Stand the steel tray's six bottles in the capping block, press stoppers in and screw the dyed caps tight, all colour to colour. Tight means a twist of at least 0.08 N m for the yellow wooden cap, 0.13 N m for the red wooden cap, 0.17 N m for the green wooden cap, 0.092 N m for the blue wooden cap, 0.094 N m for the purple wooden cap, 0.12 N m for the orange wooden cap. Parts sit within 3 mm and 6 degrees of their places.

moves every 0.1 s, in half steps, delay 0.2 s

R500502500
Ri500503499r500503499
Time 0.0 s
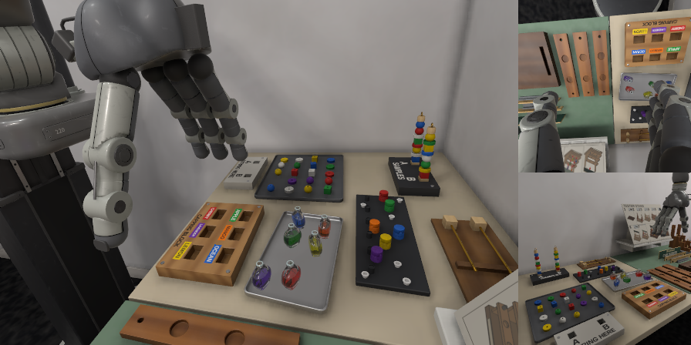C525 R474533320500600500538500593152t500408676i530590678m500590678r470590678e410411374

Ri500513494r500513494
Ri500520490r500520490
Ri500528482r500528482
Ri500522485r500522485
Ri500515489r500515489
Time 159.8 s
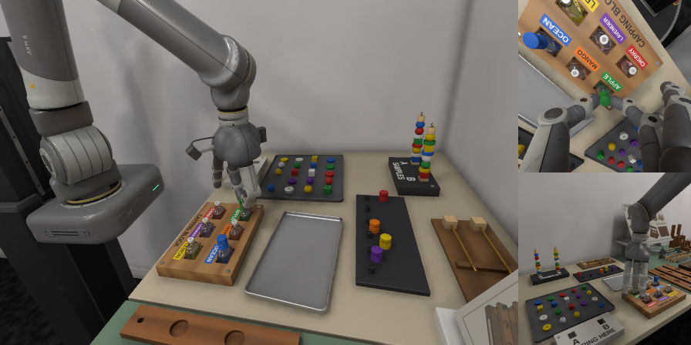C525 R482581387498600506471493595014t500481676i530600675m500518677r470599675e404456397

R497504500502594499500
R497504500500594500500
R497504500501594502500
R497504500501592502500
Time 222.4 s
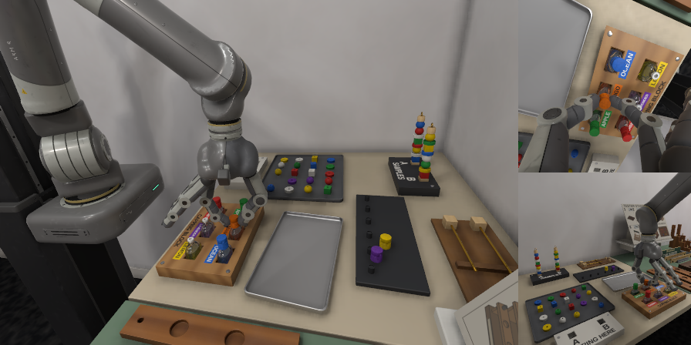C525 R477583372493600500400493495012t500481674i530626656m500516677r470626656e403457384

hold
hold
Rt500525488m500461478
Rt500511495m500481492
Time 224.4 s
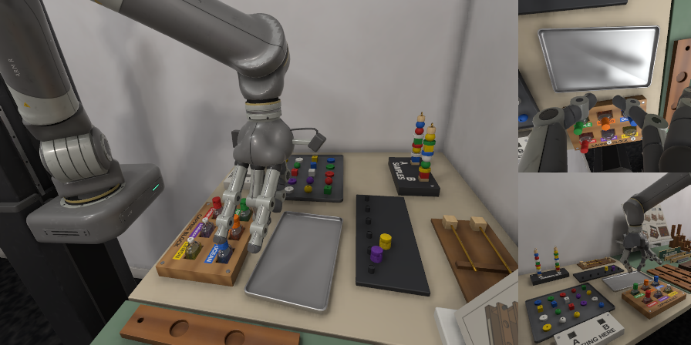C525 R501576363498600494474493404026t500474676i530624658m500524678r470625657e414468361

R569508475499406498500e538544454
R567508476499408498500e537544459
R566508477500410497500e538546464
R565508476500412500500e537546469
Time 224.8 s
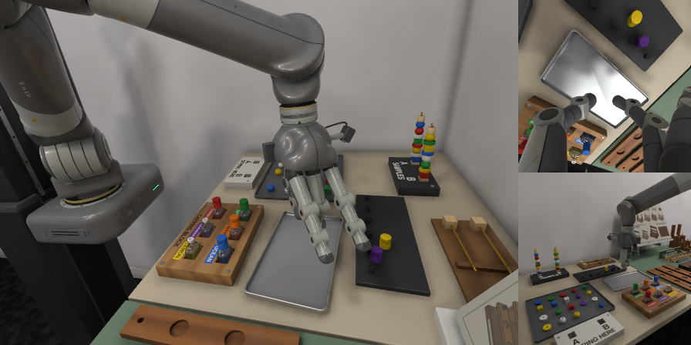C525 R517577358503600494546493412027t500474676i530624658m500524678r470625657e423478350

R562508475499414498500e538548471
R561510478499418498500e538552471
R557508479499424498500e538548481
R549506482499434498500e536538490
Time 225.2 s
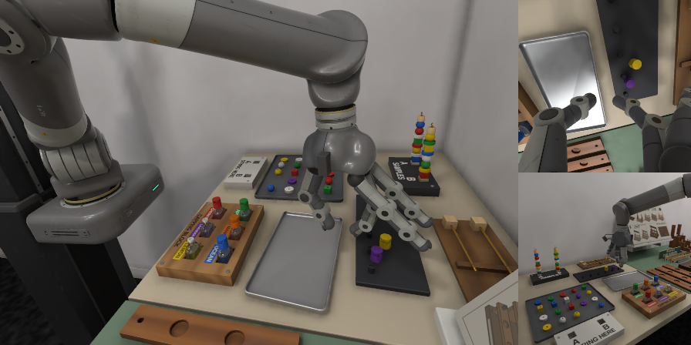C525 R531579352506600497591493460027t500474676i530624658m500524678r470625657e432490343

R537504486499448498500
R524504492500464500500
R514504495500480500500
hold
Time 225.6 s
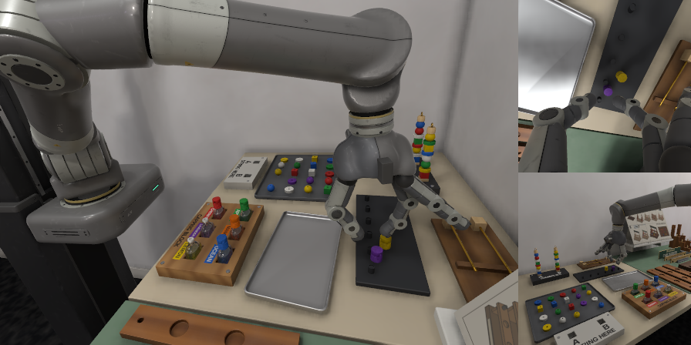C525 R541580349507600501600493504027t500474676i530624658m500524678r470625657e439497341

hold
hold
R500502500
R500506500
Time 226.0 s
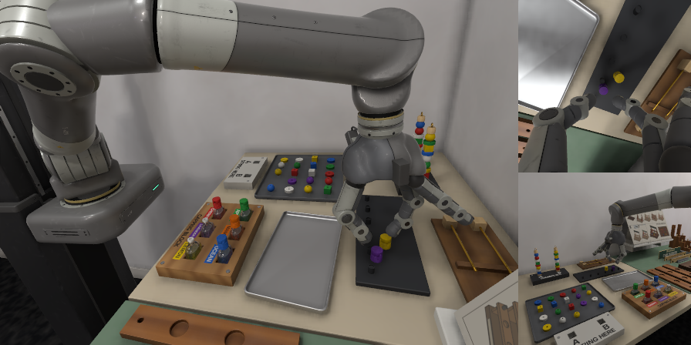C525 R542580348507600501599493510027t500474676i530624658m500524678r470625657e440498342

R500514500
R501526502
R501538502
R501544502
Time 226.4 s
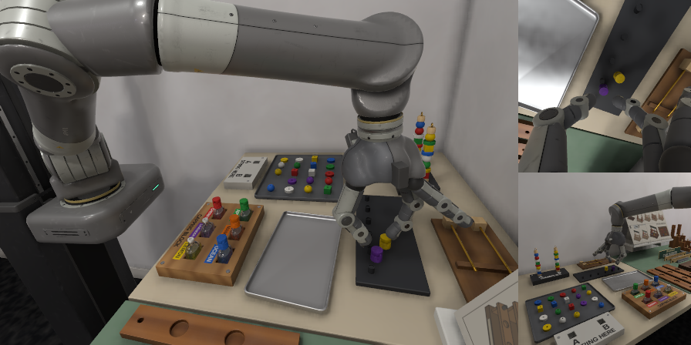C525 R542583348507600501599493510027t500474676i530624658m500524678r470625657e440499341

R500536500
R500522500
R498510501
hold
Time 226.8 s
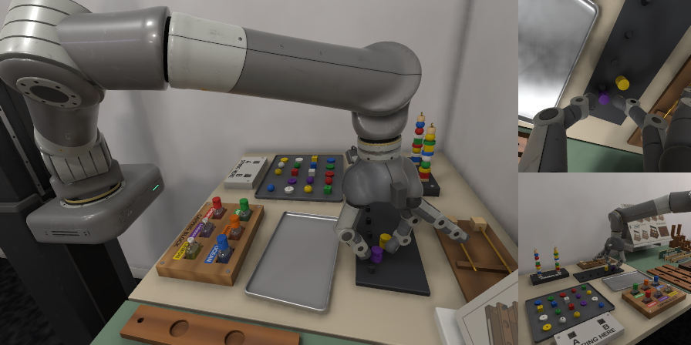C525 R542590349507600501599493510027t500474676i530624658m500524678r470625657e441501340

R500502500
hold
Rt500505500i500501499m500496500
hold
Rm500496500
Rt500505500m500496500
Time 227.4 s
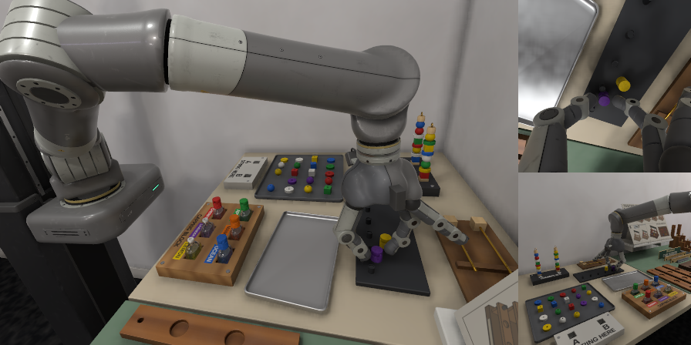C525 R542590349507600501599493510022t500477676i530623658m500521678r470625657e441501340

Rt500505500m500496500
Rt500499500m500500501
Rt500505498i500500499m500491497r500498501
Rt500511495i500497503m500481492r500495504
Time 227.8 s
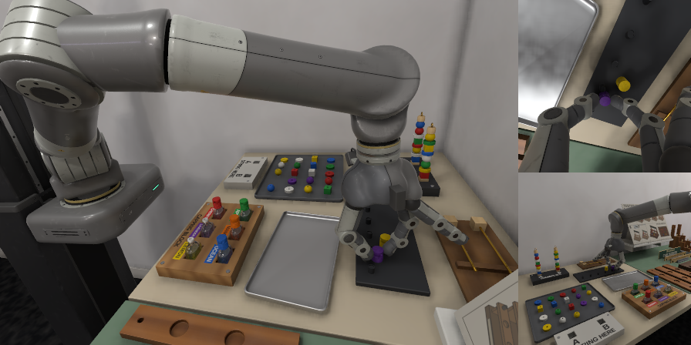C525 R542590349507600501599493510017t500480676i530623658m500520678r470625657e441501340

Rt500518492i500493506m500473487r500492506
Ri500492506m500475488r500492506
Ri500491506m500475489r500492506
Ri500493505r500492506
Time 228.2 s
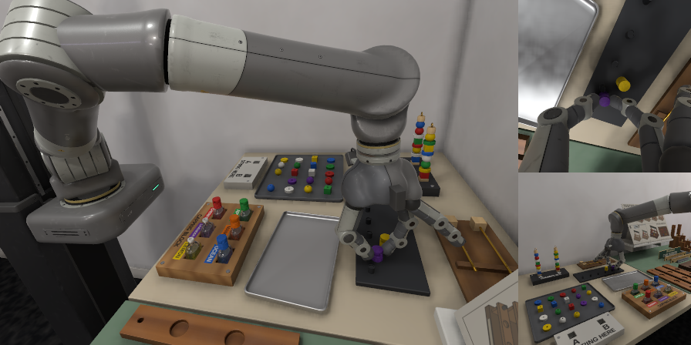C525 R542590349507600501599493510013t500481675i530617664m500517677r470618662e441501340

Ri500492505r500492505
Ri500492505r500492505
Rr500492505
Ri500510493r500509494
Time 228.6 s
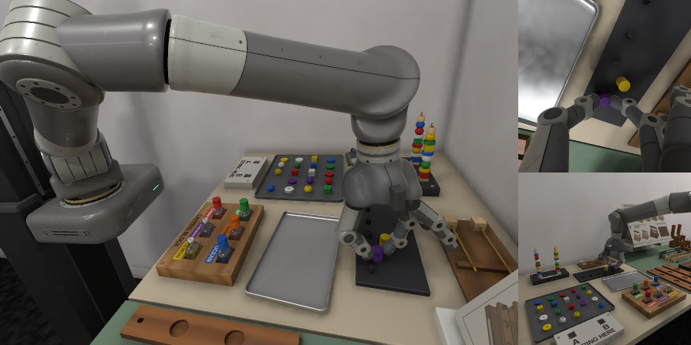C525 R542590349507600501599493510013t500481675i530607671m500517677r470608669e441501340

Ri500510493r500510493
Ri500510493r500510493
Ri500510492r500510492
Ri500510492
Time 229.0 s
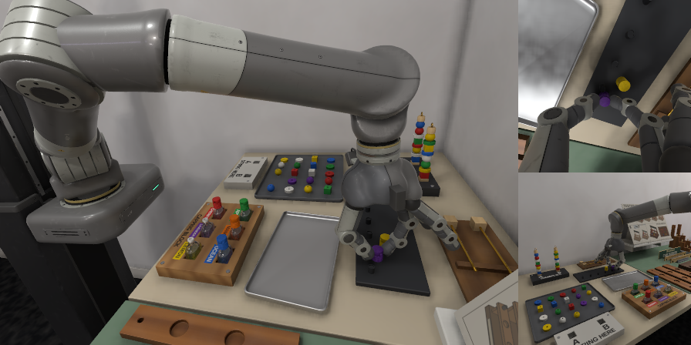C525 R542590349507600501599493510013t500481675i530614666m500517677r470615664e441501340

Ri500509492r500506495
Ri500506495r500504497
hold
hold
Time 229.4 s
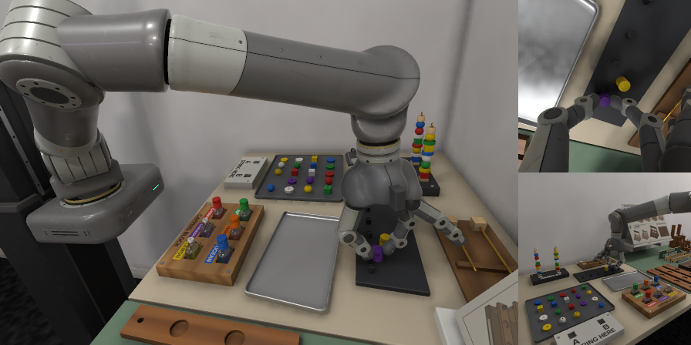C525 R542590349507600501599493510013t500481675i530624657m500517677r470623658e441501340

hold
R500490500500498500500
R496474501500496500500
R484454505499488498500e478476501
R469442512500476500500
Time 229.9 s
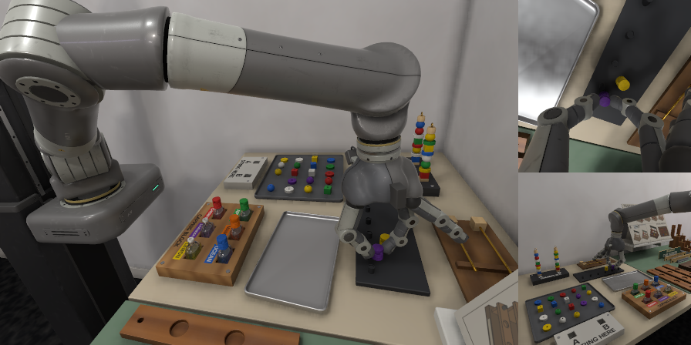C525 R542587349507600501599493511013t500481675i530626656m500517677r470624657e441500340

R443450518500454500500
R421468525500434500500
R403482531500422500500e420466481
R396490535500414503500e416472479
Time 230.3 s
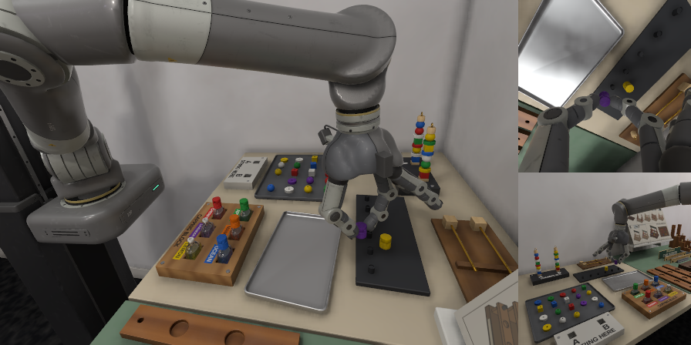C525 R530577353508600503590492543013t500481675i530626656m500517677r470624657e429492339

R391492536500412503500e417476483
R390492537500410503500e416478486
R390492537500410503500e419484489
R392494537501410504500e421488492
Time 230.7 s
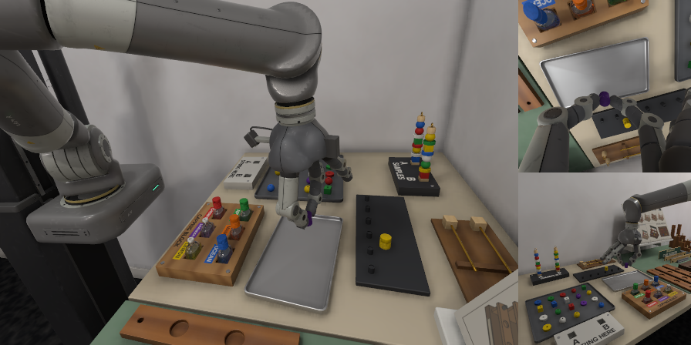C525 R507574360505600505543493590013t500481675i530626656m500517677r470624657e409486335

R392494537502410503500e421494492
R394492536501412502500e421498492
R396492535500416503500e427502493
R402494533500420503500e434508493
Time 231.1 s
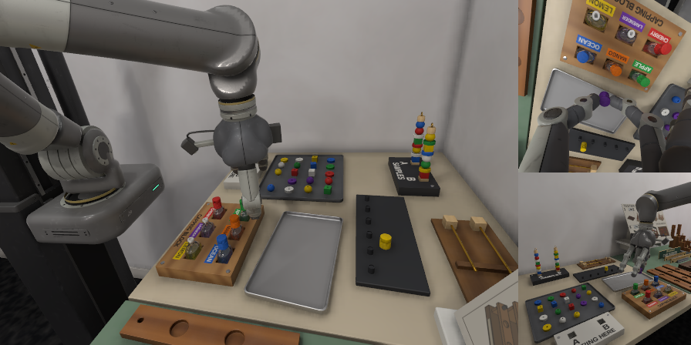C525 R483572369500600507477494597013t500481675i530626656m500517677r470624657e391485333

R418496528500432503500e445510494
R434496523501446504500
R457498516501464504500
R474500509501478502500
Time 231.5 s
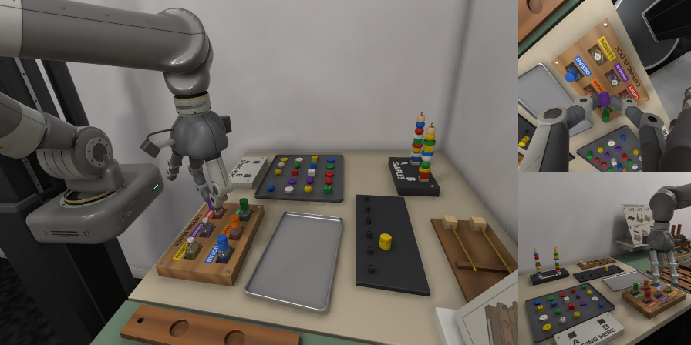C525 R464570375497600504432494573013t500481675i530626656m500517677r470624657e378487331

R489502506501490502500
R498502501
hold
hold
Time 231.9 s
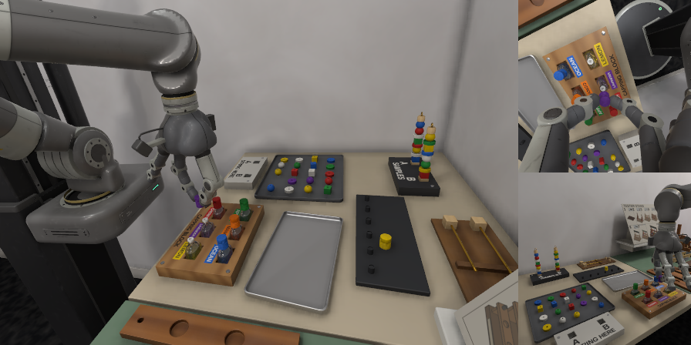C525 R461570376495600504424494565013t500481675i530626656m500517677r470624657e376488331

R500506500500494500500i500501499r500502498
R501514502500486500500t500512495m500481492
R501524502500476500500
R500530500500468500500
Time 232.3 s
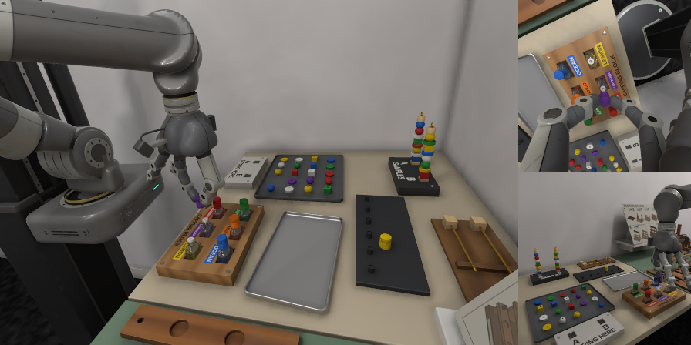C525 R461571376495600504421493561013t500481675i530626655m500517677r470625656e377488330

R500528500500470500500
R500526500500478500500
R501524502500488500500
R500520500
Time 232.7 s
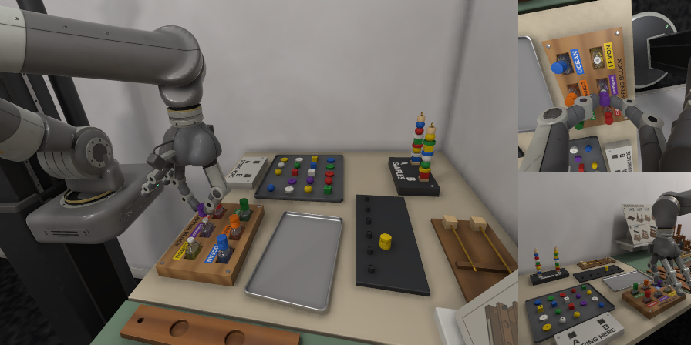C525 R461577376494600503410493543013t500481675i530626655m500517677r470626655e380490328

R500518500
R500516500
hold
R500504500
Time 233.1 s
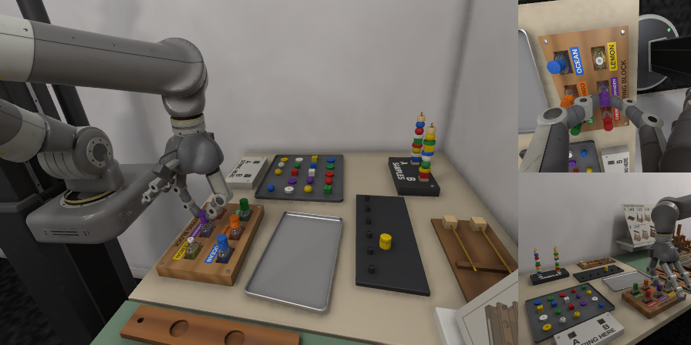C525 R461581376494600503409493542013t500481675i530626655m500517677r470626655e381491327

hold
hold
hold
hold
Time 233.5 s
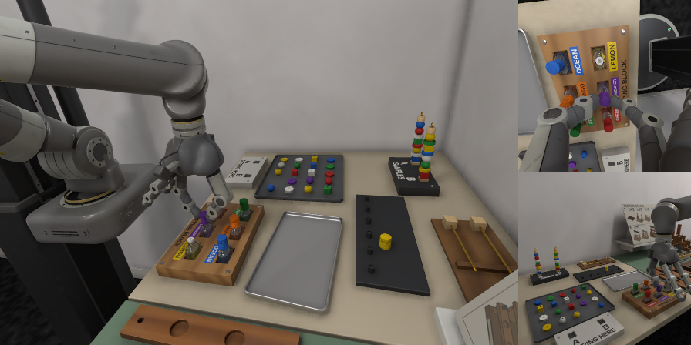C525 R461581376494600503409493542013t500481675i530626655m500517677r470626655e381491327

R500504500500514500500
R500504500500530500500
R499504498500556500500
R499504498500580500500
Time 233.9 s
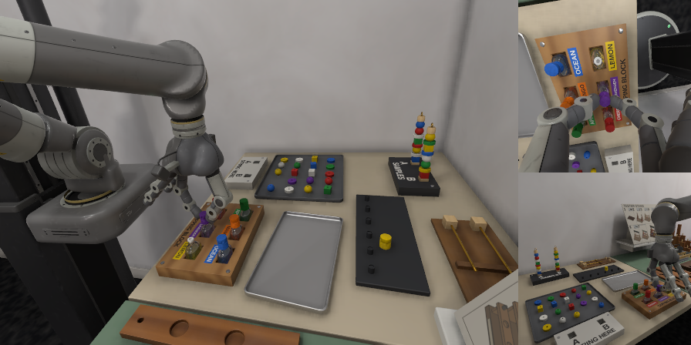C525 R461581376494600504414493551013t500481675i530626655m500517677r470626655e380491328

R499504498500592500500e477492510
R499504498500598500500
R499504498500598500500
R498504501500598500500
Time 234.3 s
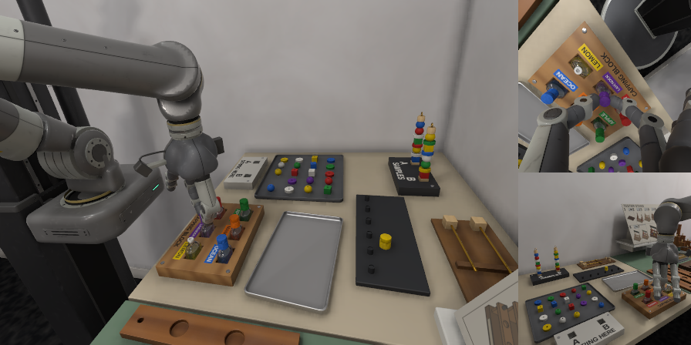C525 R461581376498600506464493593013t500481675i530626655m500517677r470626655e376488330

R498504501502598499500
R498504501502596499500
R500504500502598499500
R500504500500598500500
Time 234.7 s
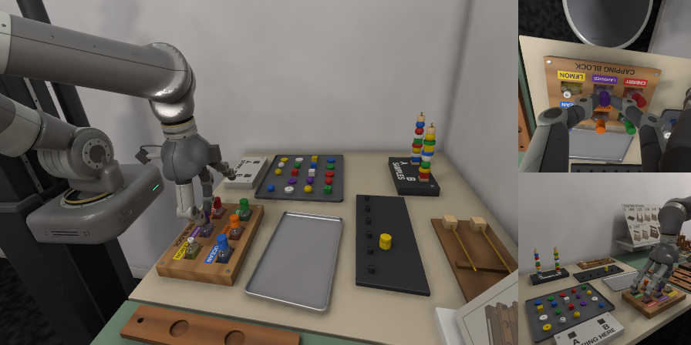C525 R461581376503600506537493593013t500481675i530627655m500517677r470626655e372483336

R498504501500596500500
R500504503502596499500
R500504500502596499500
R500504500500598500500
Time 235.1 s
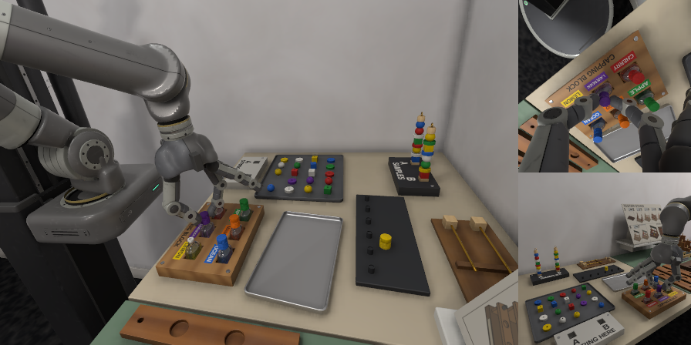C525 R461581376507600503590493543013t500481675i530627655m500517677r470626655e370475345

R500504503500600500500
R501504502502600499500
R501504502502598499500e512470551
R501504502500596500500e514478537
